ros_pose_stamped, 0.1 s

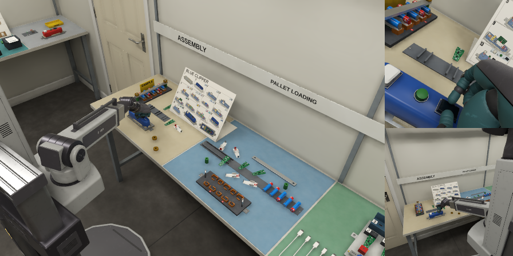R 665 186 875, 5 22 -97, 98 -18 1, 0, tips 18 35 104, 19 61 104, 7 33 77, -8 29 70, -17 31 62. Base. Camera -368 -969 2065, 61 46 -65, 59 -80 -1
pose: {position: {x: 0.6647, y: 0.1864, z: 0.8749}, orientation: {x: -0.762, y: -0.638, z: -0.089, w: 0.071}}
gripper: {position: 0.0000}
thumb: {thumb_x: 0.0180, thumb_y: 0.0347, thumb_z: 0.1038}
index: {index_x: 0.0191, index_y: 0.0607, index_z: 0.1041}
middle: {middle_x: 0.0066, middle_y: 0.0333, middle_z: 0.0773}
ring: {ring_x: -0.0080, ring_y: 0.0293, ring_z: 0.0700}
little: {little_x: -0.0172, little_y: 0.0311, little_z: 0.0619}
base: {forward: 0.0000, left: 0.0000, turn_left: 0.000}

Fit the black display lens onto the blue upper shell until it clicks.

pose: {position: {x: 0.6634, y: 0.1869, z: 0.8645}, orientation: {x: -0.762, y: -0.638, z: -0.087, w: 0.072}}
thumb: {thumb_x: 0.0195, thumb_y: 0.0545, thumb_z: 0.0910}
index: {index_x: 0.0225, index_y: 0.0418, index_z: 0.0912}
middle: {middle_x: 0.0066, middle_y: 0.0323, middle_z: 0.0733}
ring: {ring_x: -0.0080, ring_y: 0.0283, ring_z: 0.0660}
little: {little_x: -0.0162, little_y: 0.0311, little_z: 0.0579}
base: {forward: -0.0001, left: -0.0001, turn_left: 0.000}
